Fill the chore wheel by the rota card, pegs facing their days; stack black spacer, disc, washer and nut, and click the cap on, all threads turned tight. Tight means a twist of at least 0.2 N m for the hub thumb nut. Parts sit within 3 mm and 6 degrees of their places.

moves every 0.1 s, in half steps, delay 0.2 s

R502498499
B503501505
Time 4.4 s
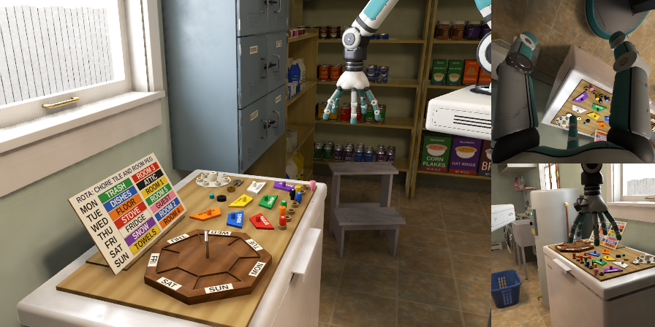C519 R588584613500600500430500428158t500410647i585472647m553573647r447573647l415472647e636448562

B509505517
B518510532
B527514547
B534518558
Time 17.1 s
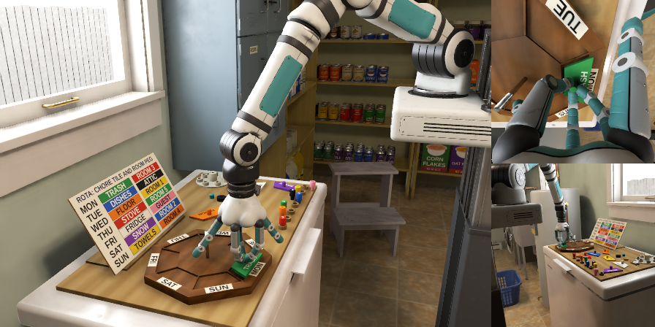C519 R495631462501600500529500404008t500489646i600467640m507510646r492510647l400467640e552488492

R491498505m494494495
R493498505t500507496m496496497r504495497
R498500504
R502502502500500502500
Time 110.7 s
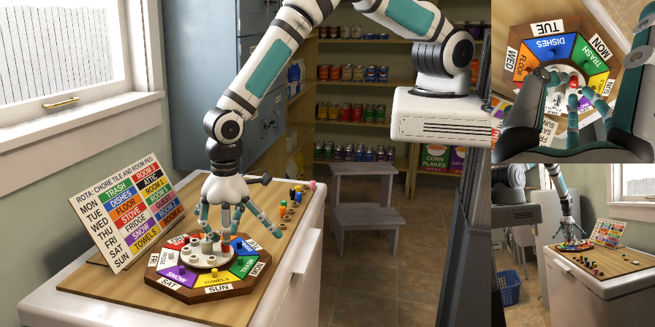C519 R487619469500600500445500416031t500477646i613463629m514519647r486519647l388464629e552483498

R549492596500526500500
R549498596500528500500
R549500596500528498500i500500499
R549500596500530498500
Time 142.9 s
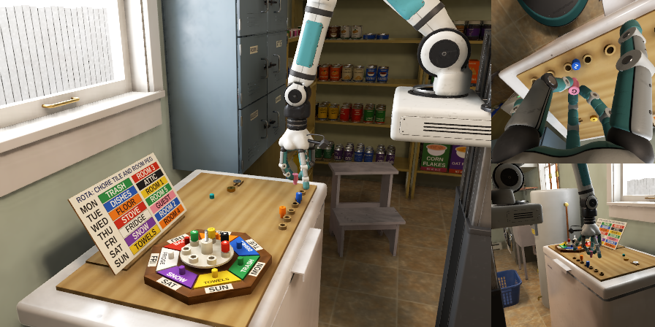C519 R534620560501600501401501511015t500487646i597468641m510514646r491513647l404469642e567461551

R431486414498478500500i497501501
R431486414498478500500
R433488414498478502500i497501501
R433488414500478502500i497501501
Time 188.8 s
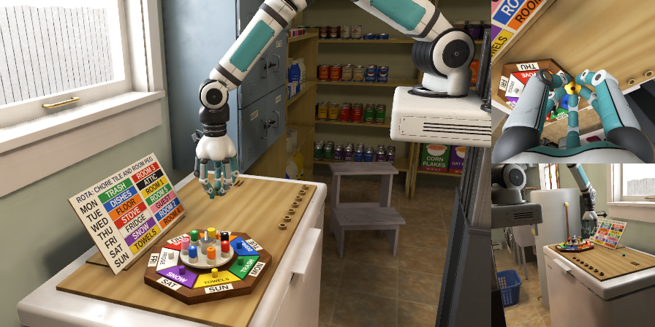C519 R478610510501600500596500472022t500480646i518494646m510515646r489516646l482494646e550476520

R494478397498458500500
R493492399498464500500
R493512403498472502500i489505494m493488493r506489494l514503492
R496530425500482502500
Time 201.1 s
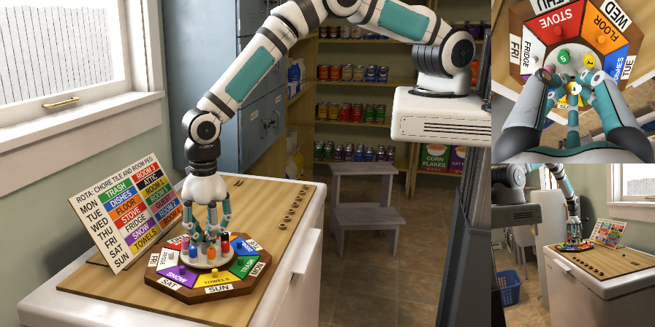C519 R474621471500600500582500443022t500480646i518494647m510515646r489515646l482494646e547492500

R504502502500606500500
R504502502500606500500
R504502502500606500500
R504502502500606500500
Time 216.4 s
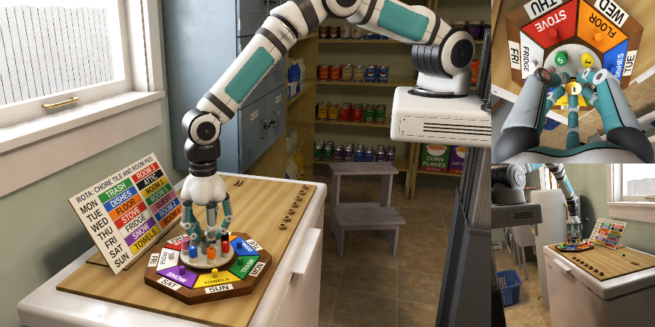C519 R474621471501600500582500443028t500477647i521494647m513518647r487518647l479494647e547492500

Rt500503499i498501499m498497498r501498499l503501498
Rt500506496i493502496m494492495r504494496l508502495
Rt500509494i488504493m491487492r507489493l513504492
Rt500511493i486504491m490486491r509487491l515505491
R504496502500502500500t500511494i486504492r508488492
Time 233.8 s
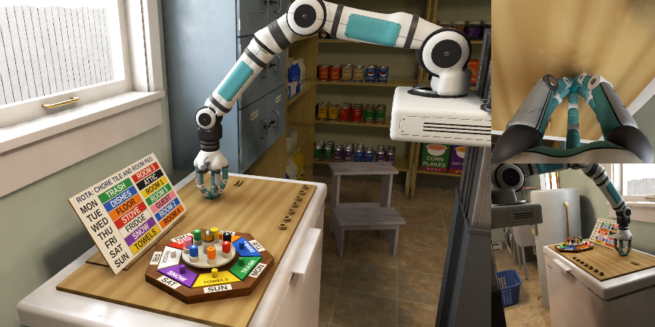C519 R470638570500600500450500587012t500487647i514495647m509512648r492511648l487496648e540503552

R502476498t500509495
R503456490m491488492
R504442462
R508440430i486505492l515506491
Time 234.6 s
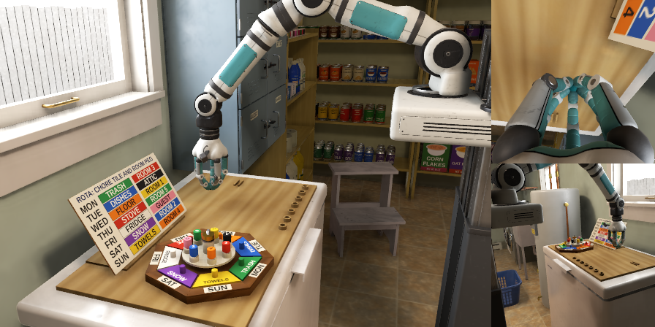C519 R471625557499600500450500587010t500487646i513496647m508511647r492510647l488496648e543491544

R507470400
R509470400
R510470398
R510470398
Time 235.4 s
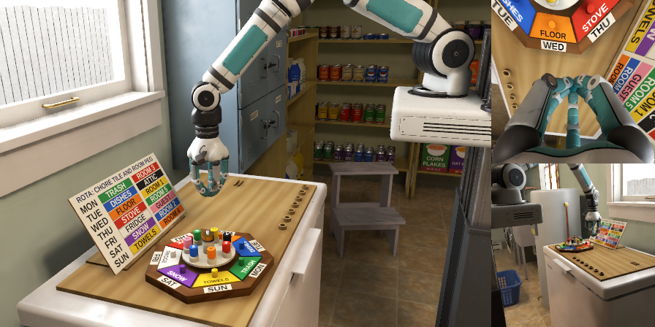C519 R473612513500600500450499587010t500487646i513496647m508511647r492510647l488496648e548480521

R510474398
R510482398
R507500402
R506518410
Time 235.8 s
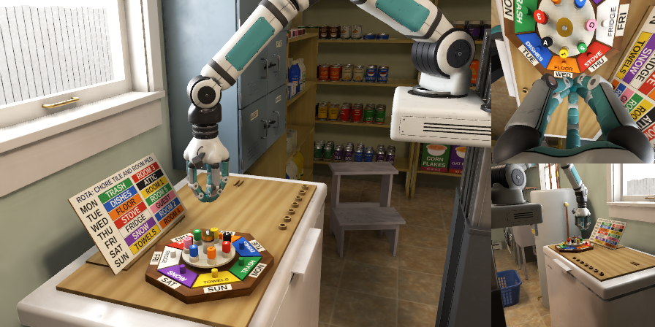C519 R474606490500600500450500587010t500487646i513496647m508511647r492510647l488496648e551478511

R507534442
R505540476
R502526498
hold
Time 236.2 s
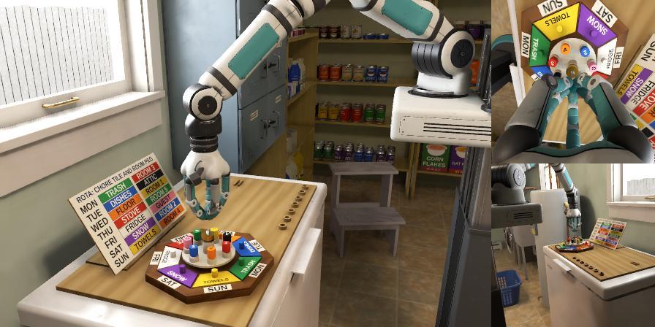C519 R475610472500600501450500587010t500487646i513496647m508511647r492510647l488496648e550484501

R504498502
R504498500
hold
R504502500
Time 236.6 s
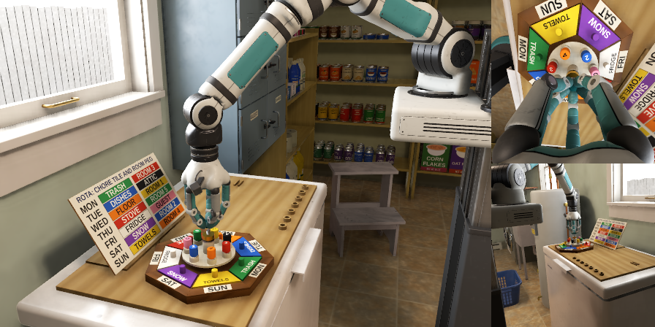C519 R475613471500600500450500587010t500487646i513496647m508511647r492510647l488496648e549486501

R506504503
R506506503
R504506500
R502508500
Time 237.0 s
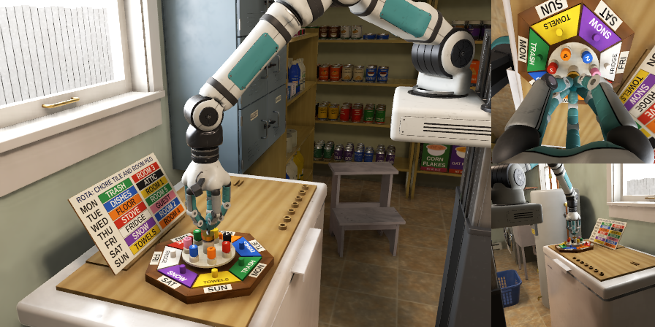C519 R476614471500600500450500587010t500487646i513496647m508511647r492510647l488496648e549486501

R502506500
R504510502
R504512502
R502496500
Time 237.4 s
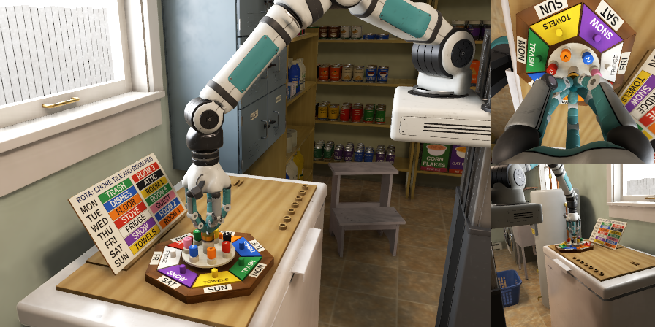C519 R475615471500600500450500587010t500487646i513496647m508511647r492510647l488496648e549487500

hold
Rm492488491r509489492l515506490
hold
hold
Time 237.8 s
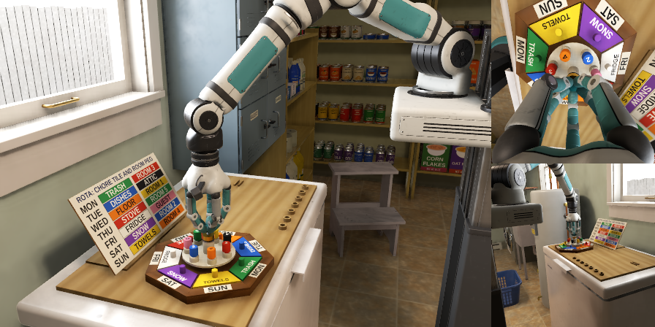C519 R475616471500600500450500587010t500487646i513496647m508511647r492510647l488496648e549487500

hold
hold
R504500502
R504504502
R502506500
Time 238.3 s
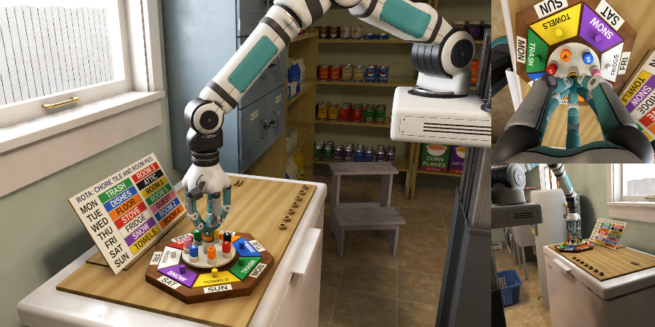C519 R475616471500600500450500587010t500487646i513496647m508511647r492510647l488496647e549487500

R502506500
hold
hold
hold
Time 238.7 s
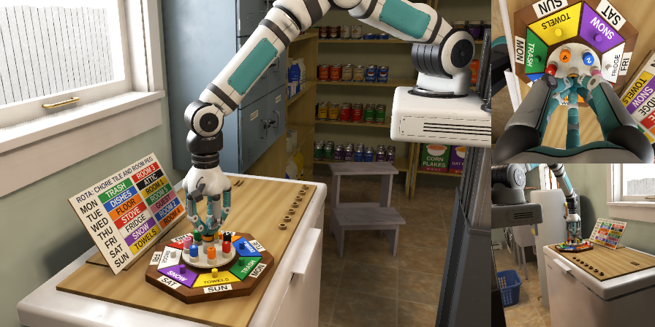C519 R475617471500600500450500587010t500487646i513496647m508511647r493510647l488496647e548488500

R504504500t500510494i483506489m489485489r511486490l518506488
R504508500t500517490i475509482m484478482r516479483l526509481
R504512500t500519487i471510478m482475478r518476478l530510477
R502516500
R504520502m482475478
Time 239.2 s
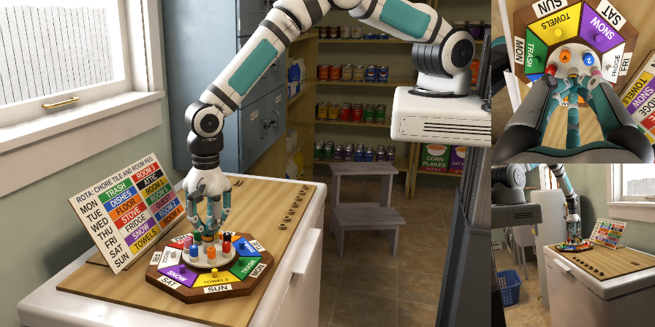C519 R475617471499600500450500587009t500488646i512496647m508510647r493510647l489497647e548488500

R502524500m482476478
R504528500i471509478r518476478l530509477
R504530502
R504530502
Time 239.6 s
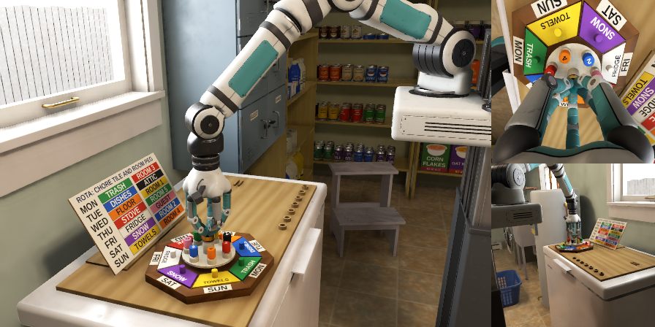C519 R475618471499600500450500587008t500488645i512496646m507510646r492509647l488497647e548489500

R504526502
R504518502
R504508502
R504498502
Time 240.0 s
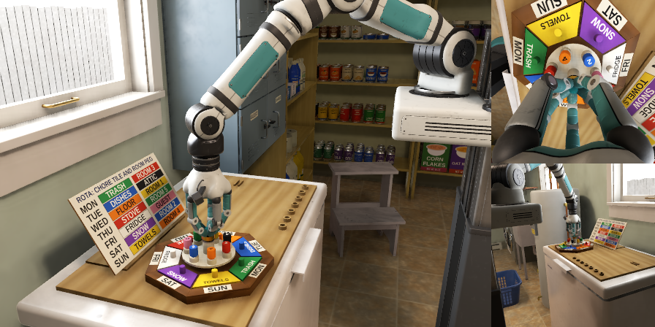C519 R475619471499600500450500587008t500489645i511496646m507510646r491509646l489497646e548490500

R504490502
R504488502
hold
hold
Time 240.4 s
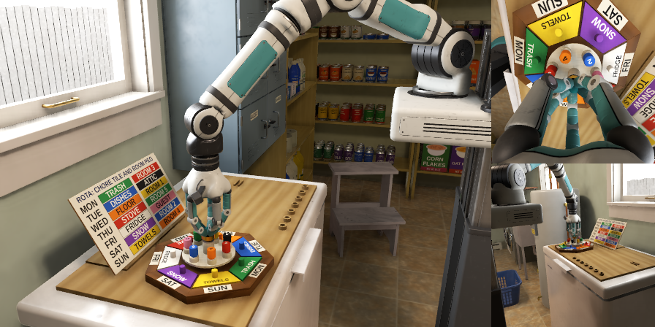C519 R476618471500600500450500587009t500489645i512497646m509510647r491509647l489497646e548489500

R504496502
hold
hold
Rt500518488m480476477l529509478
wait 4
Rt500517489i472508479m480477479r518477480l528508480
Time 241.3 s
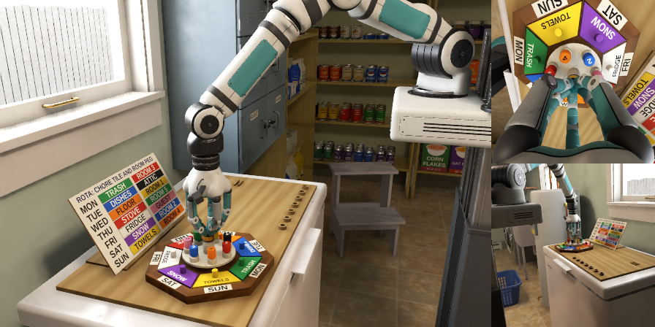C519 R476618471500600500450500587010t500488645i513496647m509510647r491510647l489497647e548488500

Rt500509495i485504491m490488491r510488491l514504491
Rt500499500i499500500m500499500r501500500l499500500
R504498502i501500500m500500499r501500500l499500500
Rm500501499r500500499l499500499
Rt500500499i500500499r500500499l499500499
Rt500499499i500500499m500501499r499501499
Rt500495500i505498499m503504500r496504499l495498500
Rt500490500i509497499m505508499r494509499l491497500
Rt500491501m503506500r496507500l492497500
Rt500495501i505498500
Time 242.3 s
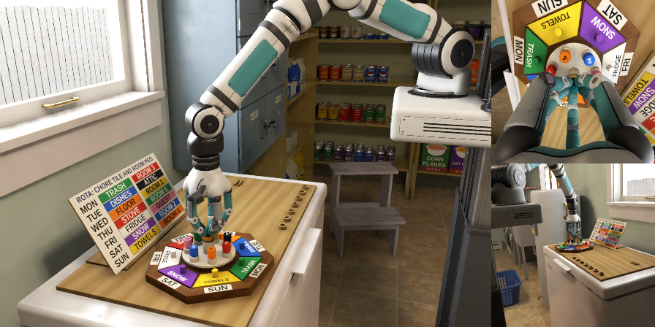C519 R476618471500600500450500587016t500485645i516495647m511513647r490512647l486496646e548488500

Rt500499501i501499501
hold
hold
R502496500
R502482500
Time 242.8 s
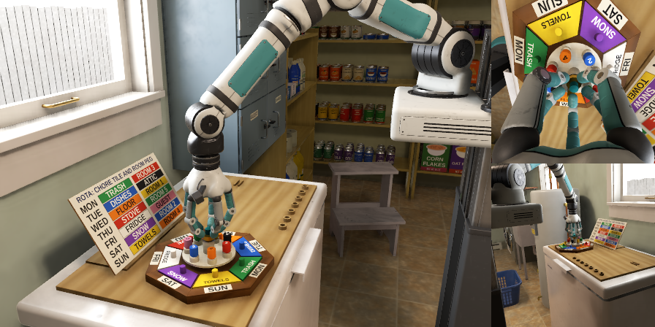C519 R476618471500600500450500587030t500477646i523493647m514519646r486519646l478493646e548488500

R502460500
R505436507
R509418513
R519414530
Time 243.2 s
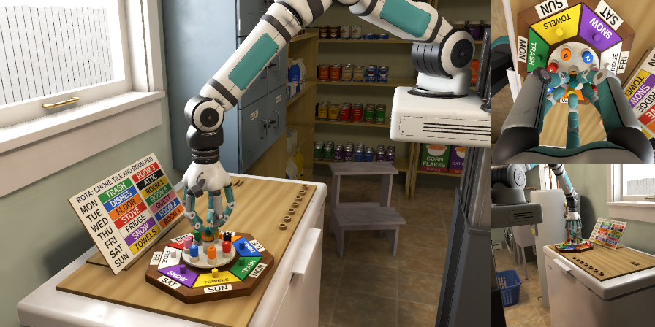C519 R476613471500600500450500587030t500477646i522493647m514519646r486519646l478493646e549486501

R532422552
R544440571
R551462582
R552478588
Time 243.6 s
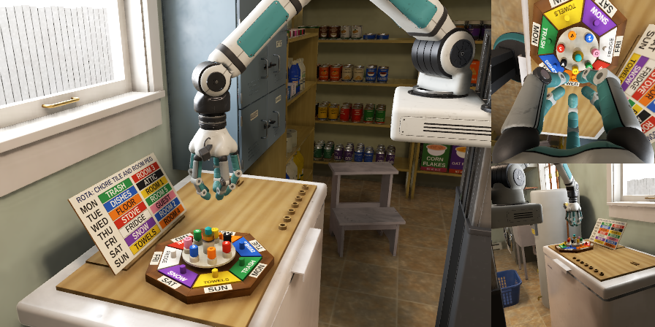C519 R480596479499600500450500587030t500477646i522493647m514519646r486519646l478493646e556472506

R552484588
R548486576
R538488559
R522494535
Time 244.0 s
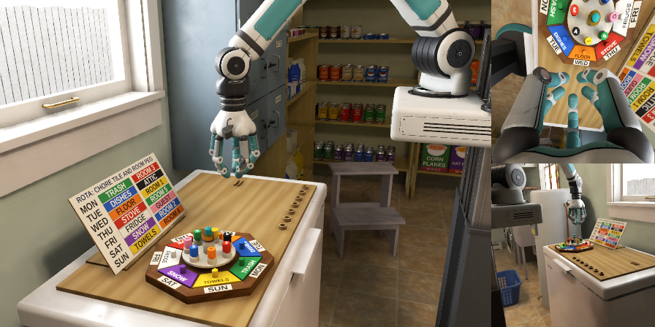C519 R491591498499600499450500587030t500477646i522493647m514519646r486519646l478493646e565461515

R510498515
R504498502
hold
hold
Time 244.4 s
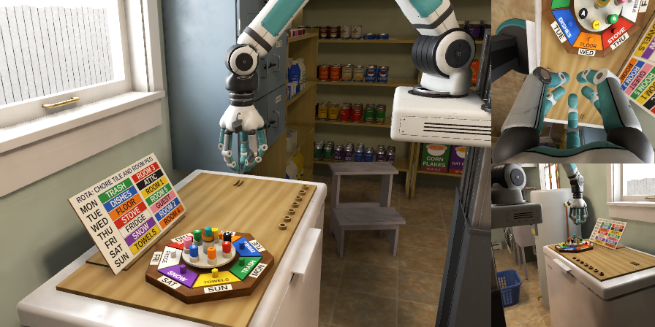C519 R495590504500600500450500587030t500477646i522493647m514519646r486519646l478493646e568457519

hold
hold
R502498502
hold
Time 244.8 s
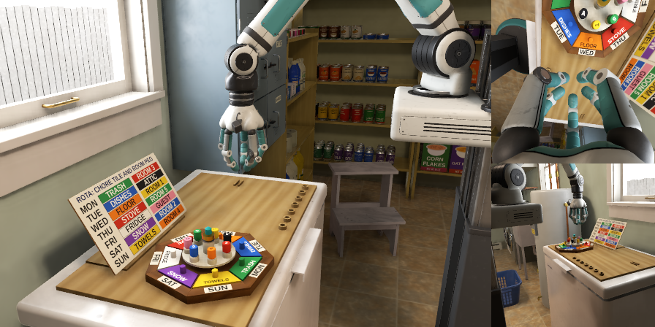C519 R495590504500600500450500587030t500477646i522493647m514519646r486519646l478493646e568457519

hold
hold
hold
hold
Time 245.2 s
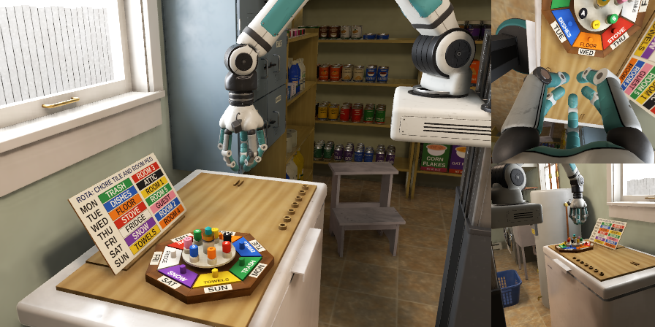C519 R495590504500600500450500587030t500477646i522493647m514519646r486519646l478493646e568457519

done
